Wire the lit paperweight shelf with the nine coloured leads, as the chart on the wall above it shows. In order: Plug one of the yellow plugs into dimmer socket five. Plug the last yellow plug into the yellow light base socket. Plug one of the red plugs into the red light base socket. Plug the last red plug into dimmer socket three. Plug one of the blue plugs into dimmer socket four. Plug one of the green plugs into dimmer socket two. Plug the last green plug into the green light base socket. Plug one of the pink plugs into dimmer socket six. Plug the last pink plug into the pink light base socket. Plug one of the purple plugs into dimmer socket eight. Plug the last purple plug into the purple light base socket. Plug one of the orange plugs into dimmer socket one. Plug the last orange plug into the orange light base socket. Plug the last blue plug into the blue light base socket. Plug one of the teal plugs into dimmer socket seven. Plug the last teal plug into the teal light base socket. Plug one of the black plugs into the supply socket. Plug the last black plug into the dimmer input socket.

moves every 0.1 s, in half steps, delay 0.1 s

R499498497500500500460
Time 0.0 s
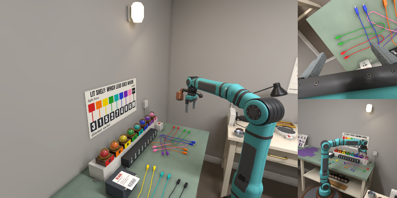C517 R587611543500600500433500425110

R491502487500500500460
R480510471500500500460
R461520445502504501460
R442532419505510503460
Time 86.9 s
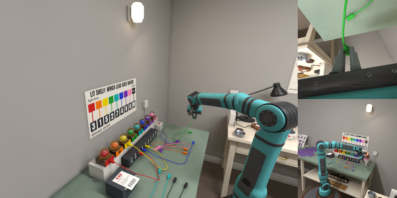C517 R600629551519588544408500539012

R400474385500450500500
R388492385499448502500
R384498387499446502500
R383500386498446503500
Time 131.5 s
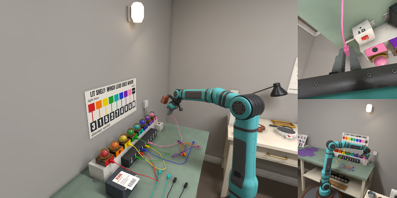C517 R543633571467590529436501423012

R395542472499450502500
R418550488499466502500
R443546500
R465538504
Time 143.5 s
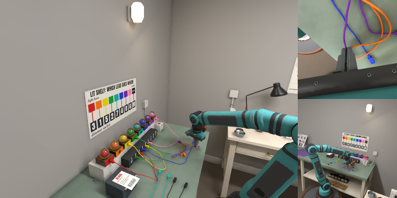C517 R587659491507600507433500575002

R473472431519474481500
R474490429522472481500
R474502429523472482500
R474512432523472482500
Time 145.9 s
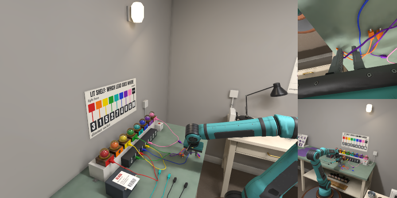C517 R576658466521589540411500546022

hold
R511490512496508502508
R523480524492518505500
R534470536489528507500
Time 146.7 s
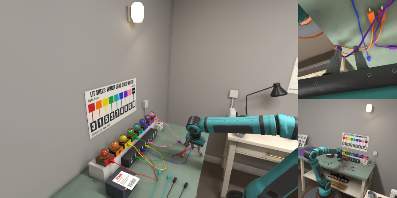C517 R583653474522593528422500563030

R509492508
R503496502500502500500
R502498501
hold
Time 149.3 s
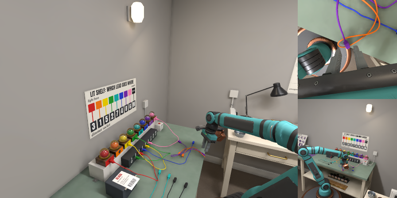C517 R597656476483598497483500599030

R492542495497492512500
R493544496499494509500
R495540497499496506500
R498528499
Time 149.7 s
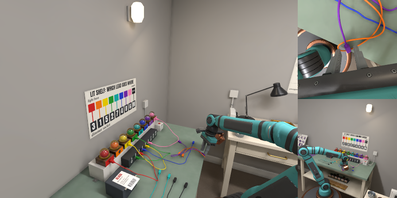C517 R596663476477597495479500598030

R500516500
hold
hold
R500500500502500501470
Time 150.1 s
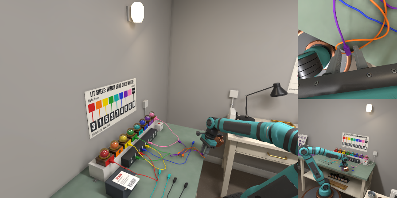C517 R596666475476597494478500598030

hold
hold
hold
hold
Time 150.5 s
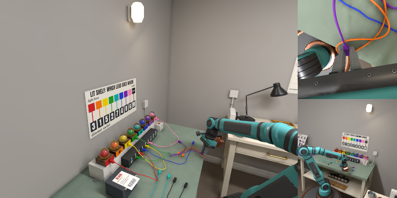C517 R596666475476597495478500598012

hold
hold
hold
R502500501
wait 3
R506478501
R511452502
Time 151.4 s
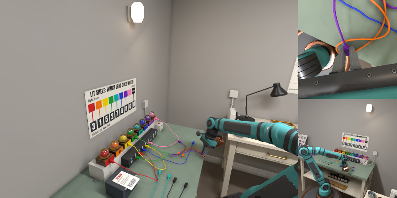C517 R596666476476597495478500598012

R512416503499494497500
R508388503501482494500
R486376515503462488500
R460380529505440484500
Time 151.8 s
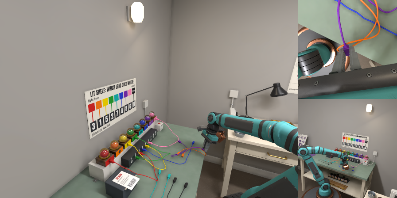C517 R597652476478597495473499596012

R429412550510422480500
R409444563513414480500
R398474568516410482500
R395490569518408483500
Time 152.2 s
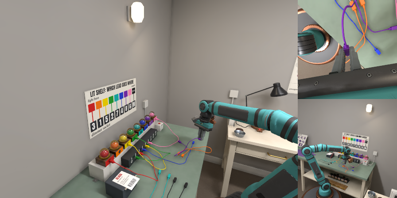C517 R588639483491599494440499580012

R397498566521406485500
R401500563524406489500
R405500561526406493500
R405500561527408495500
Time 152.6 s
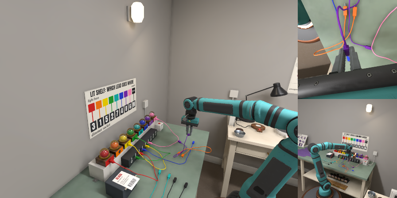C517 R569638495502600505405500532012

R405504561529408499500
R405508561528408504500
R403518560528406508500
R404528558527406510500
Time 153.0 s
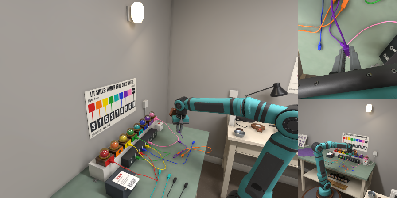C517 R556638504498598518401500487012

R401544556525406513500
R399560555523408517500
R400576553521412520500
R405586549518420521500
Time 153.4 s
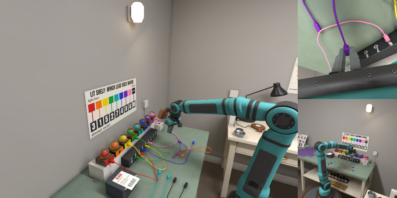C517 R539644514480595526422500438012

R417582542513436517500
R429574534509454513500
R446556525505474508500
R463540517
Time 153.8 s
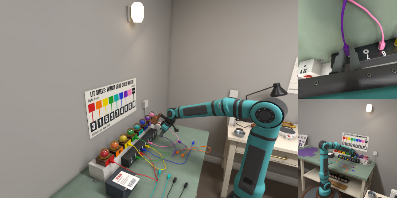C517 R523659522461590521454500411012

R479522511
hold
hold
hold
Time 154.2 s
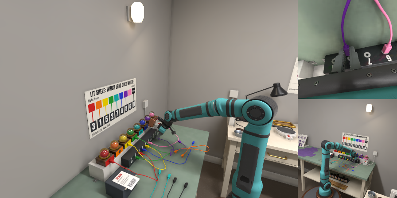C517 R520663524459589520456500410012

hold
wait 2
R502496497
hold
hold
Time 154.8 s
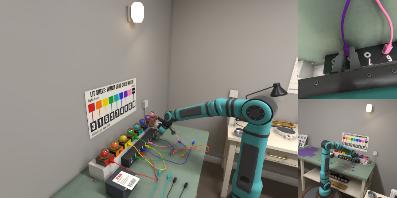C517 R520663524459589520456500410012

hold
hold
R493498503498500499500
R487498506499500497500
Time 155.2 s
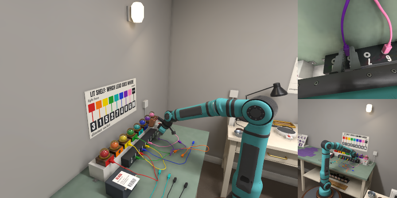C517 R520663523459589520456500410012

R483498508
R484498507499500497500
R484498507
R482498505
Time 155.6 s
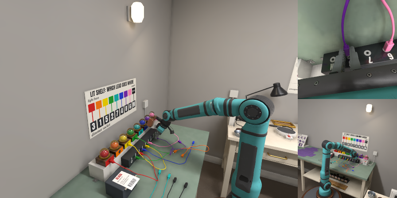C517 R517663525461590519457500410012

R480498509
R480498509
R482500510
hold
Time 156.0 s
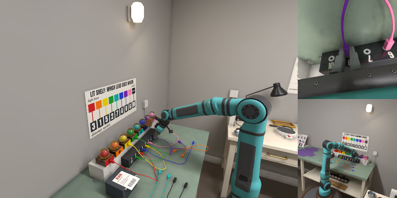C517 R515663525463591518457500410012

hold
hold
R490500505
R487500506
R486500508
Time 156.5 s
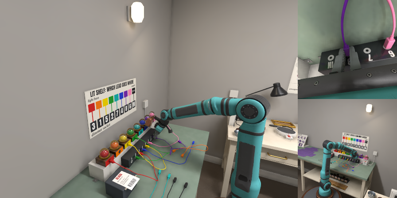C517 R515663525463591518457500410012

R483500508
hold
hold
R492498505505500508510
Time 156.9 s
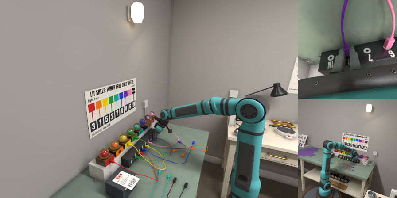C517 R515663525464591517457500410012

R500498500505500508511
R508500495
R509498494
R525486487
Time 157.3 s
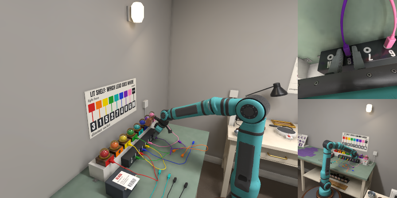C517 R514663526461590519457500410023

R542474479502502501500
R574462469500514500500
R602456462500530500507
R629458463500550500500
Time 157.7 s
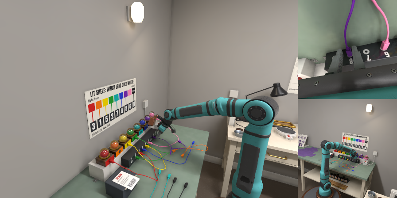C517 R522659522462590521453500412023

R645466468502566501500
R652480475500572500500
R648492482500568500500
R633502487501554498500
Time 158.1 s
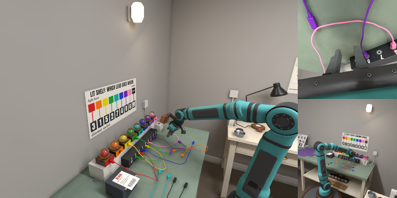C517 R546654517470590533425499433030

R612508490501538498500
R580516493
R550520496
R525516497
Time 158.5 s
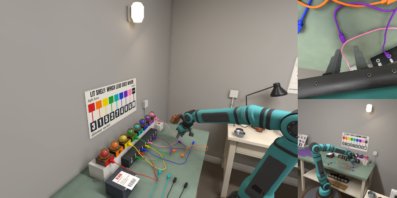C517 R563656516477590538413499450030

hold
hold
hold
hold
R497512505500498500492
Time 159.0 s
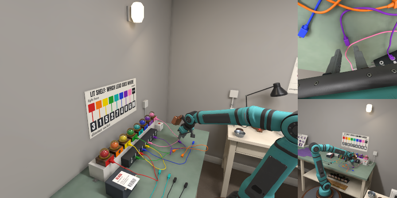C517 R565658516478590538413500451030

R495526508498496499500
R494542510
R495546508498496499500
R498538503
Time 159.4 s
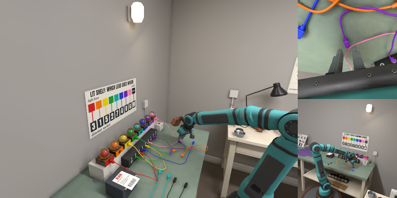C517 R564663517478590537414500449022

R501526503
R500516500
R501508498
hold
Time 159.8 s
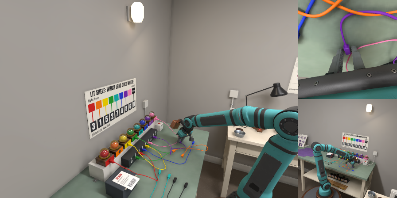C517 R564667518478590537414500448022

hold
hold
R500498500500500500478
hold
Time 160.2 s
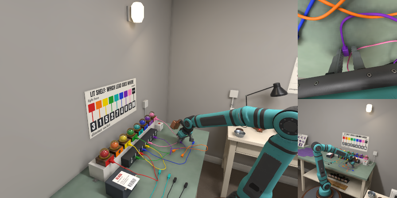C517 R564668518478590537414500448022

hold
R501498498
hold
hold
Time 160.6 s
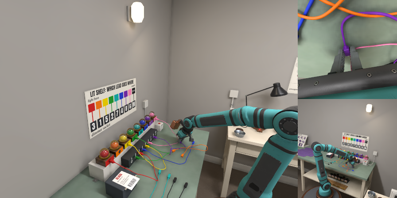C517 R564668518478590537414500448013

hold
hold
hold
hold
R509480486
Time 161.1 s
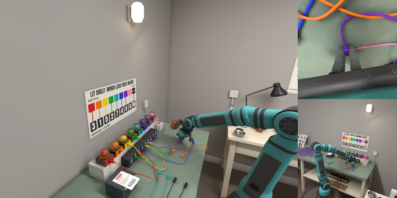C517 R564668518478590537414500448012

R515458476
R514418478500496500500
R504388490500492500500
R472378518500482500500
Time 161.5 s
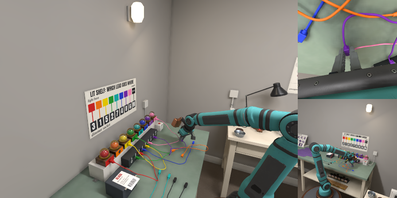C517 R565660515477590537415500447012

R442388544500470500500
R409418570502460501500
R389450586502454501500
R377474595502452504500
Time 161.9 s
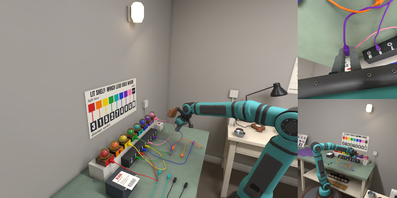C517 R553642524471590532427501431012

R373488597502452504500
R372498592502454504500
R371504585502458504500
R383510570502468504500
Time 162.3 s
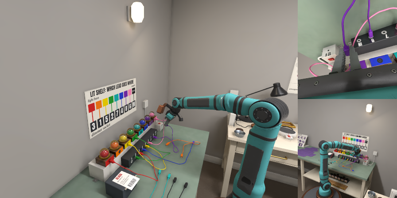C517 R532641540463590524448501415012

R398512557501478503500
R423510539501488503500
R446508525
R470504514
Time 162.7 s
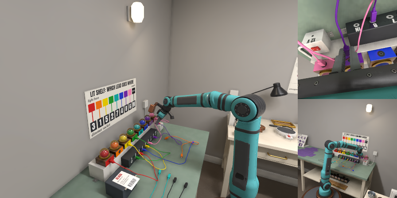C517 R517643548460589520456500410012

hold
hold
hold
hold
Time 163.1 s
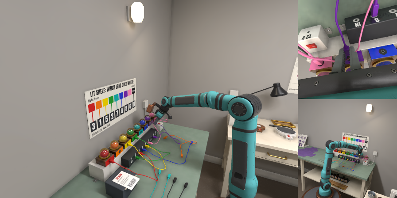C517 R516644549459589520457500410012

hold
R494498501
R488498504499500497500
R482498505
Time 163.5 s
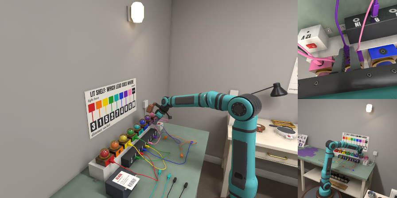C517 R515644549459589520457500410012

R482500505
R484498507
R484496507
R483496508
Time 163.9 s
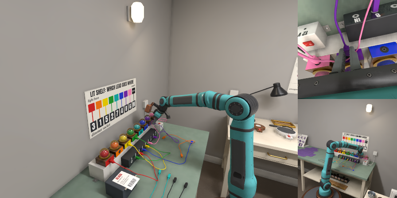C517 R512644550460590519457500410012

R480498509
hold
R487498506
hold
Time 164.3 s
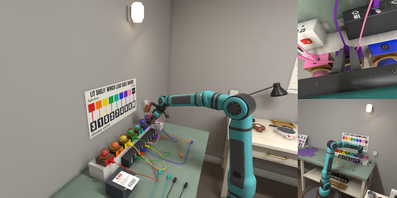C517 R510644551461590519457500410012

hold
hold
R497498501501500503510
R501496498501500503511
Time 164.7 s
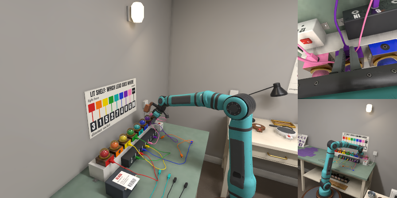C517 R510644551461590519457500410022

hold
R508494495
R518484490
R538472481
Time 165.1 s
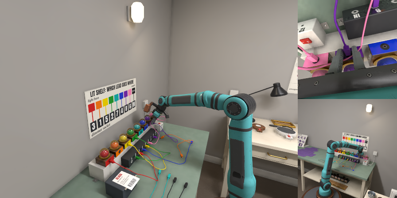C517 R511643551460590519457500410023

R562456468
R586450457500500500507
R593458454
R589472456
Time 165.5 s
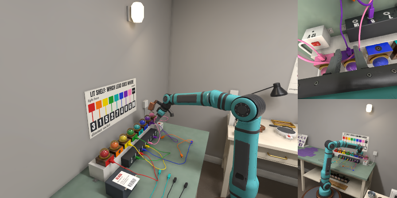C517 R521637546460590519457500410030

R570488464
R552494474
R531498484
hold
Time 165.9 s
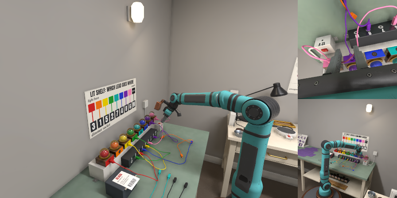C517 R533635540460590519457500410030

hold
hold
hold
R518504490500500500496
R535514482501502498500
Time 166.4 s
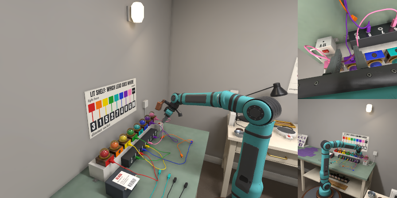C517 R533635540460590519457500410030

R562528468498504492500
R583540458493506484500
R603552449486508473500
R615558445480512464500
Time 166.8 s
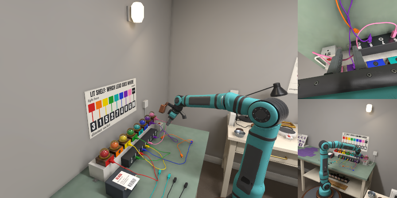C517 R546642534467593517454500411026

R615558445478512460500
R608556448478512463500
R593552454483510470500
R576546462488506481500
